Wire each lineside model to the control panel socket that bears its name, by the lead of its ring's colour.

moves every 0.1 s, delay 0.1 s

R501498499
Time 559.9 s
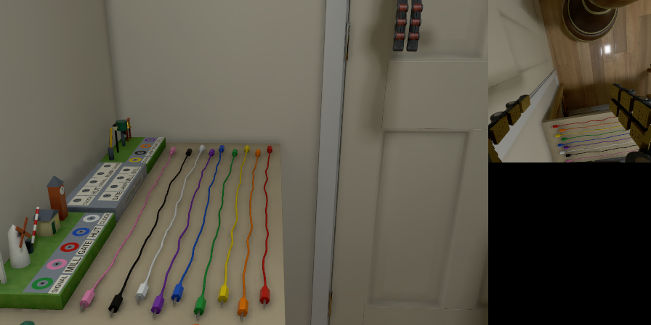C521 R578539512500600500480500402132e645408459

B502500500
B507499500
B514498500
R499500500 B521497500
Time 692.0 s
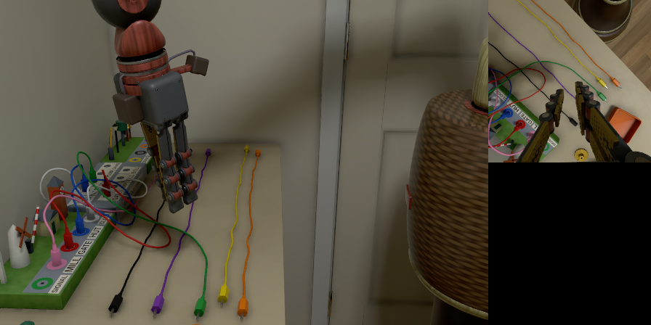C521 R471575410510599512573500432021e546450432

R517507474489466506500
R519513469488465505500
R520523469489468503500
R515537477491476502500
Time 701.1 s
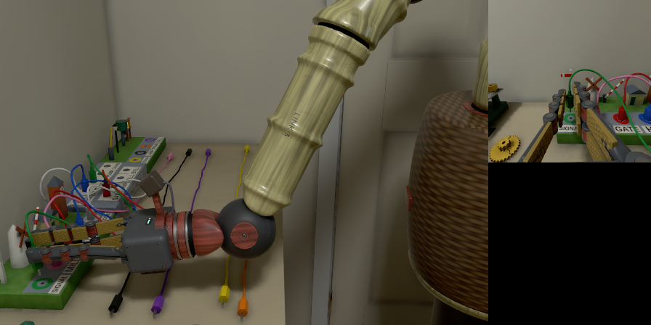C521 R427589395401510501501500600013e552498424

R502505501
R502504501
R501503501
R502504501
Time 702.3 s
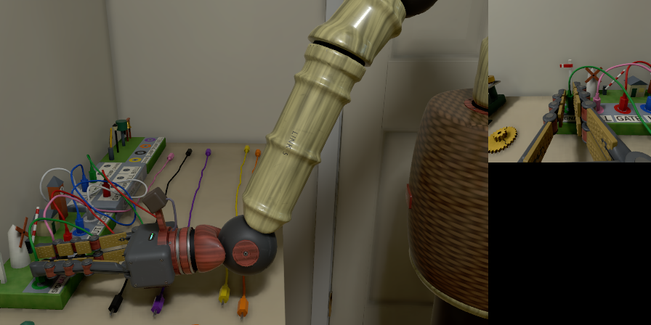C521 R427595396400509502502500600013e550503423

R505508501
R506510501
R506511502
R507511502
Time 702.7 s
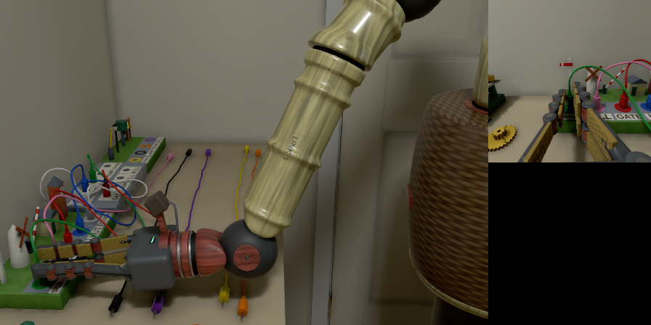C521 R427596396400508502502500600013e550505422

R506511502
R507513502
R508515503
R508516503
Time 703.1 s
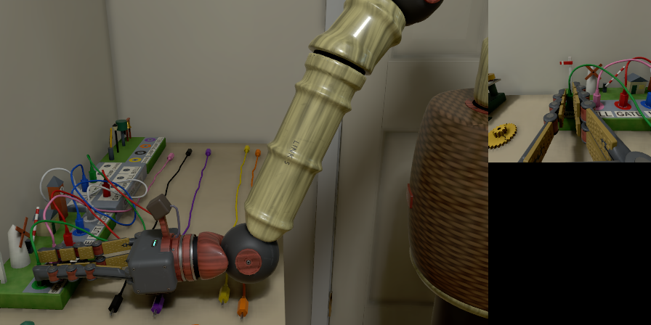C521 R428596396400507502502501600011e550506422

R508516503
hold
hold
hold
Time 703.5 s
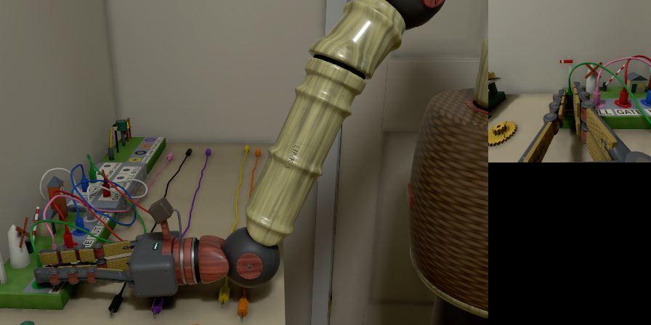C521 R428597396400506502502500600011e550507422

R501498501500500500500
hold
hold
hold
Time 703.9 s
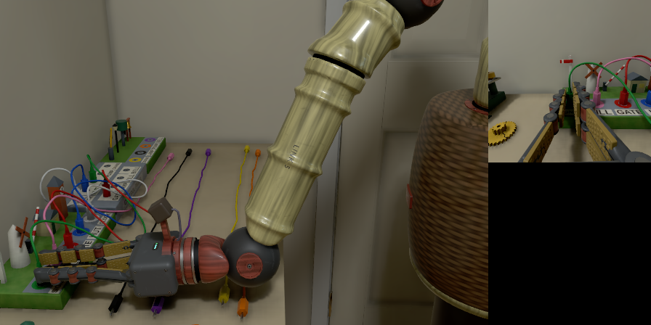C521 R428597396400507502502500600011e550506422

R502497501
hold
hold
hold
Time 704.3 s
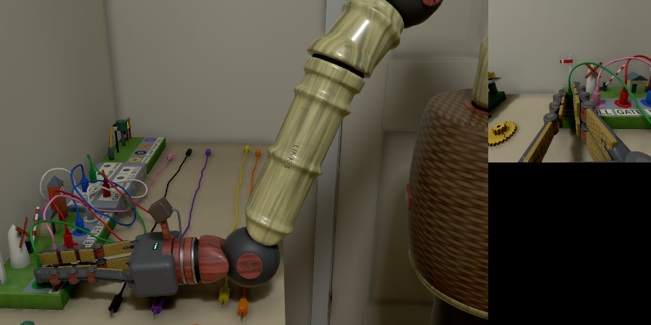C521 R428597396400507502502500600011e550506422

R502497501500500500510
hold
hold
hold
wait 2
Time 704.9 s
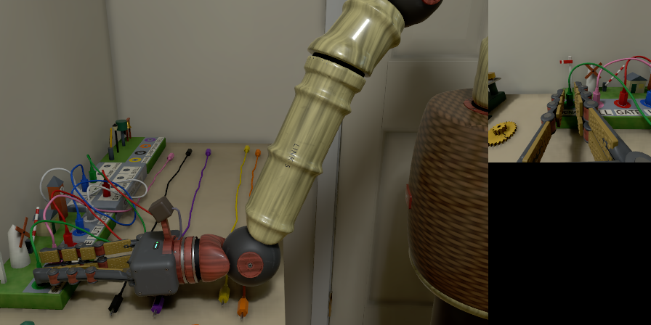C521 R428597396400507501502500600021e550506422

R503497500500500499500
R514492500500500497500
R526483500500499496500
R532466505500500496500
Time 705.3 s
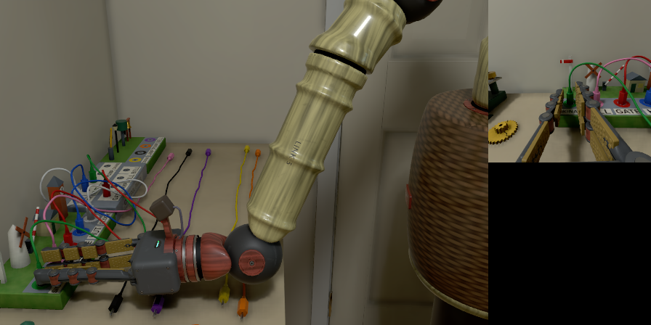C521 R430597395400509501501500600021e551503422

R532453512500500496500
R525455530500500492500
R520468550500500486500
R513478564499503478500
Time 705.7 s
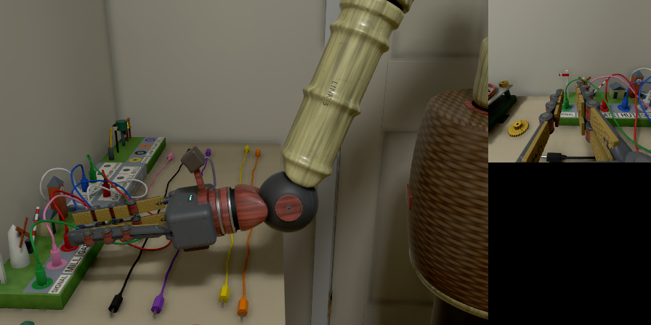C521 R442582401401516501501500600021e562483428

R510484569499506472500
R508487562498513473500
R507491549498519476500
R504494537498524480500
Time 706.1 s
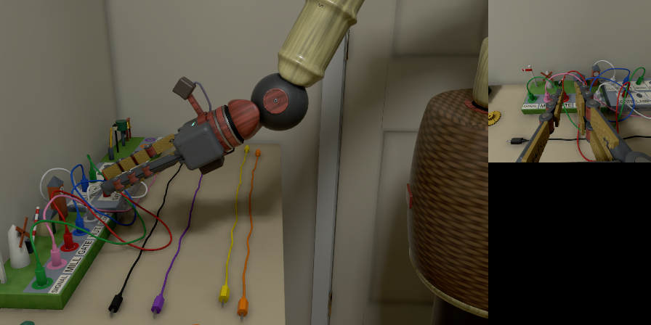C521 R447575427412548507509501600021e568459441

R501495531497526483500
R502496528497528486500
R502495527496531488500
R502496527495533489500
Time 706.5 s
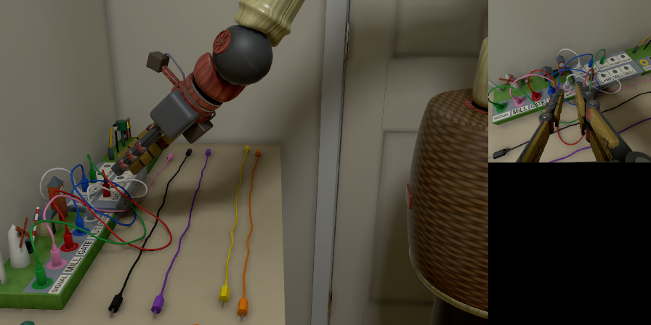C521 R447574440433568531542499591021e558446439

R501496526493535490500
R501497526492537491500
R501497526492537492500
R501498527491537494500
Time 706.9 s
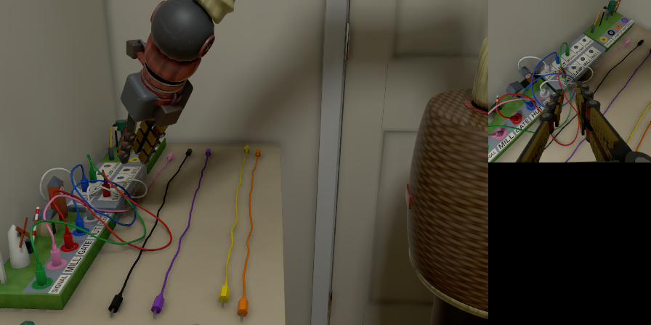C521 R447573450463579549578498562021e545444437

R501498527490537495500
R501498527490537497500
R502498528490537498500
R502498529489537500500
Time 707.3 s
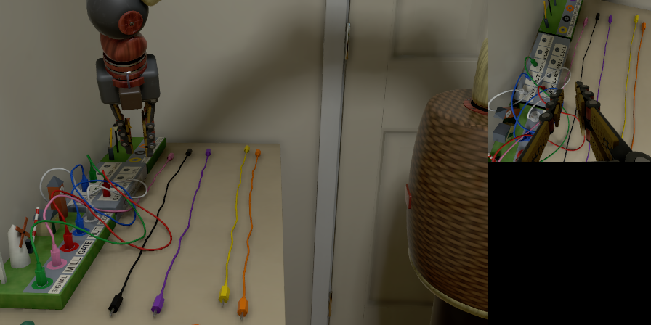C521 R447573460495588548599497515021e534449442

R503497529489537502500
R503498529490536504500
R505499529491536505500
R504498529491536506500
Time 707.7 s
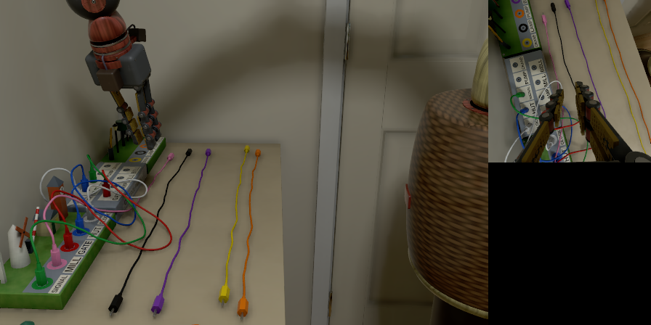C521 R448573471515594531593497464021e528453454

R505499528492536507500
R505499528493536508500
R506499528494536509500
R507499528496537510500
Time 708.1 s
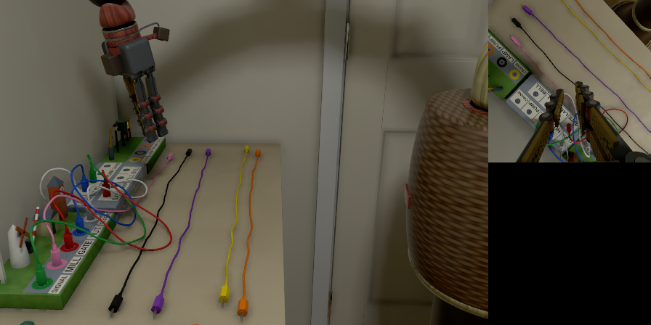C521 R449573483516598511564498423021e529452466

R507499528498537510500
R507499527499536509500
R506500527500536507500
R505500526501537507500
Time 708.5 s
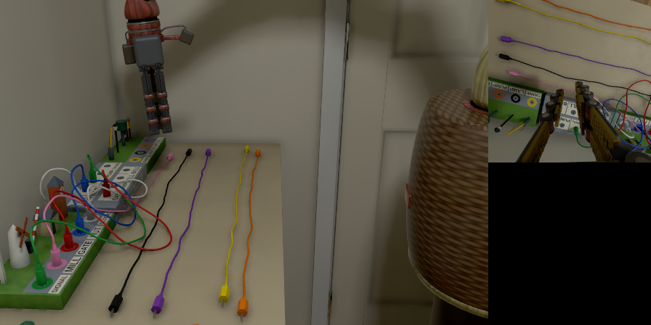C521 R451573494506600500517500402021e535448475

R506501526502537506500
R506499526503537505500
R506500526503538503500
R505501526503538502500
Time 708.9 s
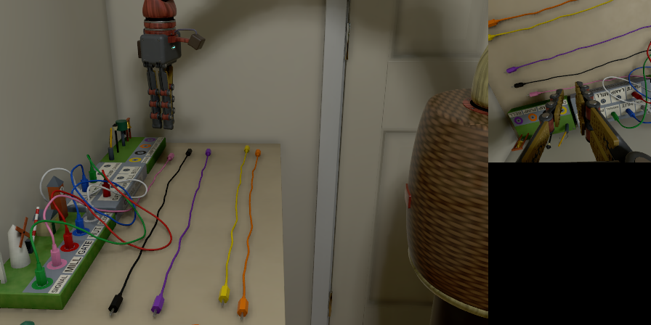C521 R453574505498600502465501406021e539446480

R504502526503538501500
R504502527503538501500
R505503529502538500500
R506504531502538500500
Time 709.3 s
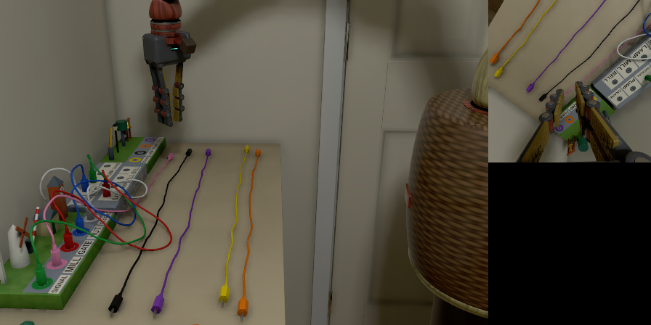C521 R454575516498600506422503438021e539447484

R506508537502538500500
R506513543502538501500
R508526540502531500500
R507539530501522500500
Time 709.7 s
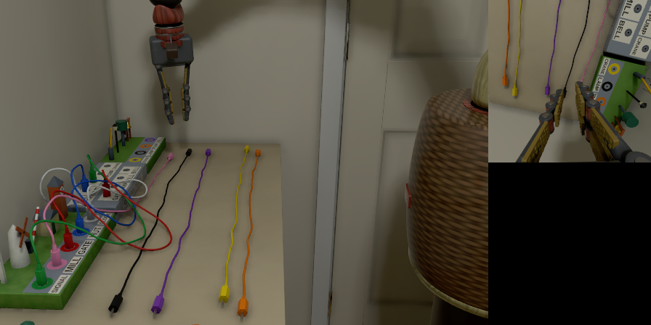C521 R456579531503600508401504487021e536453491

R505543517501512500500
R503536506
R503522499
R502508497
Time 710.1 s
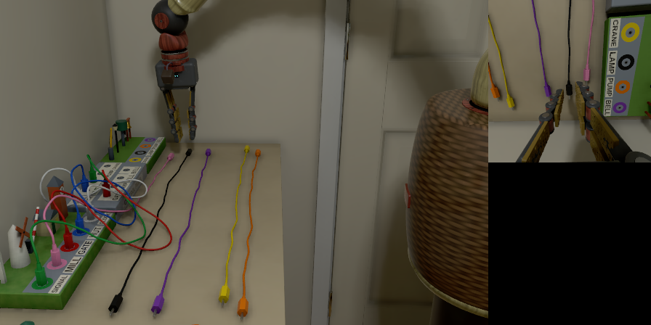C521 R458595540505600508400505508021e532464498

hold
hold
R501500500
R501503499500500502500
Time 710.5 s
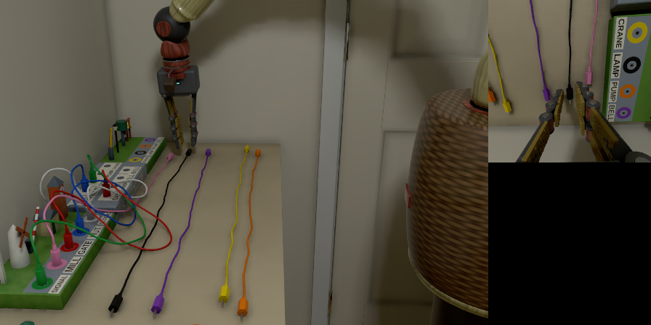C521 R458598539505600509400504508021e532465497

R502507498500499504500
R503510498500499504500
R502512499
R501511499
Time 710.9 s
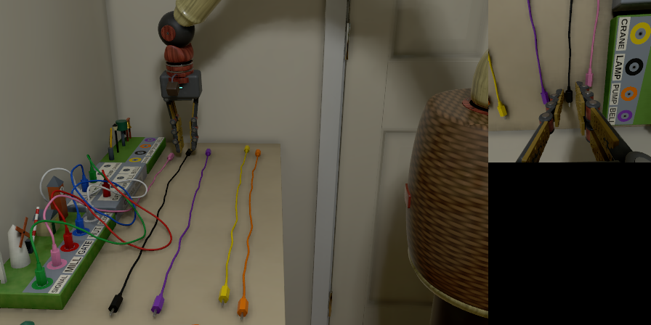C521 R459601539501600509400500507021e533466498

R500507499
R501503499
R501500499
hold
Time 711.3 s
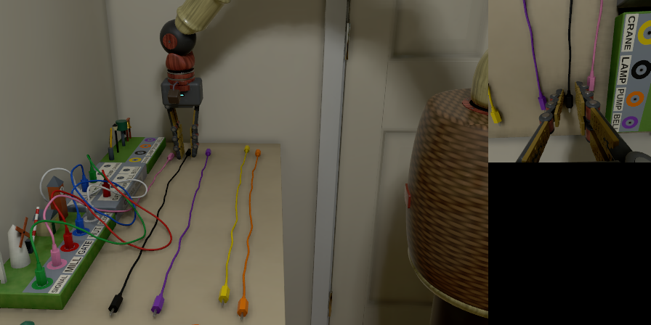C521 R458605539500600509400500507021e532468498

hold
R501500499500500500479
hold
hold
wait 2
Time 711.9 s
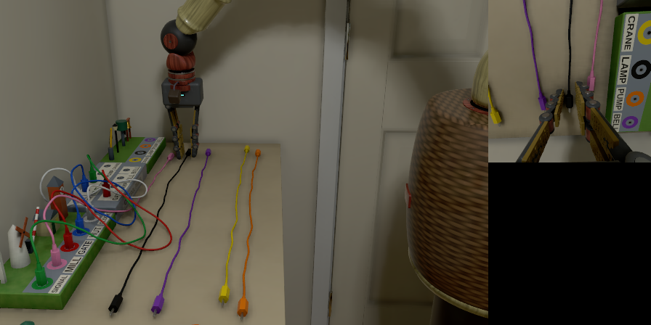C521 R458605539500600508400499507021e532468498

hold
hold
hold
hold
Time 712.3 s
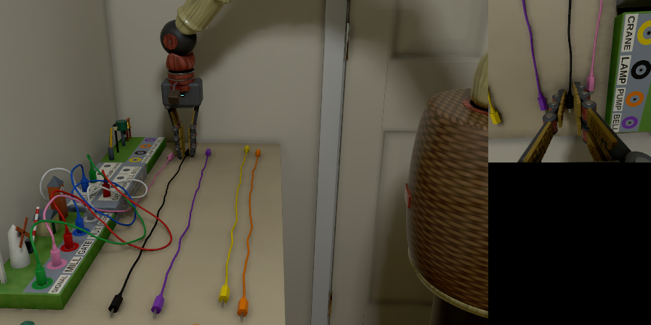C521 R458605539500600509400499507013e532468498

hold
R501492497
R501480494
R498463487497503500500
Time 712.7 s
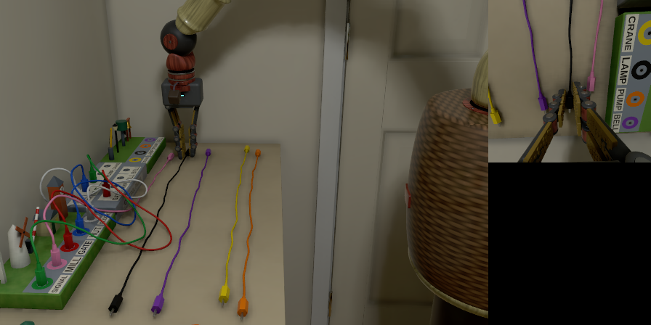C521 R459604539500600508400500507012e532468498

R496451476492508501500
R493452469486512502500
R493463468481516503500
R493474471478518504500
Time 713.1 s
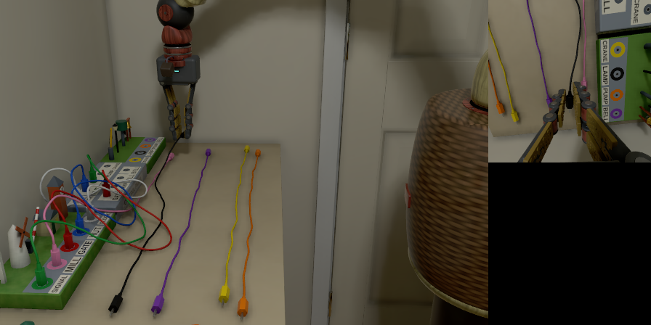C521 R457588530499600499401499516012e536457495

R493480474477518507500
R494482474477518509500
R496483473478518510500
R496484472479519511500
